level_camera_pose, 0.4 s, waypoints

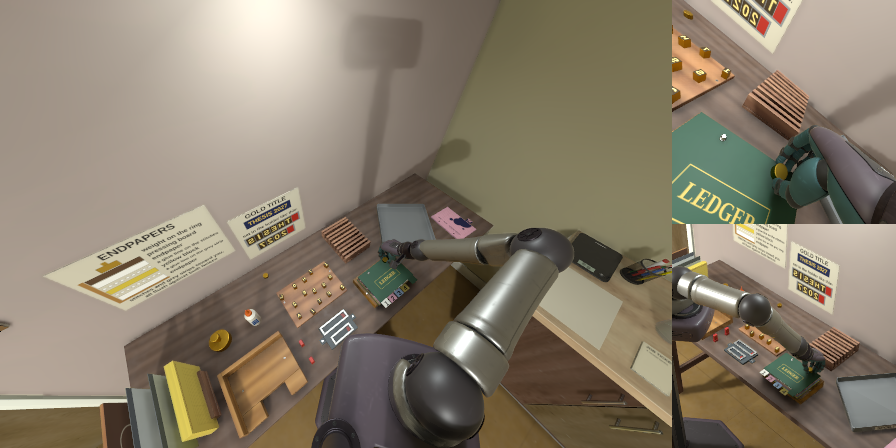R 220 893 493, 0 100 -1, -61 0 79, 16, tips 13 30 124, 21 62 125, 4 60 125, -13 56 122, -28 58 109. Base. Camera 974, 0 79 61, 100 0 0
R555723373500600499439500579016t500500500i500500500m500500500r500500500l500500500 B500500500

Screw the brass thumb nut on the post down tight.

R555723374500600500526500597001t506526490i499487495m500495497l500499500
